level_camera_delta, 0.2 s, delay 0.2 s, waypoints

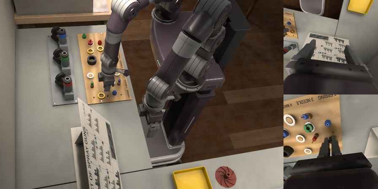R 8 1250 868, -1 100 0, 23 0 -97, 12. L 165 958 526, 0 100 0, 23 0 -97, 94. Base. Camera 1315, 12 82 56, 99 -15 0

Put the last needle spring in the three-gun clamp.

R474465529500500499496 L500500500500500500500 B500500500
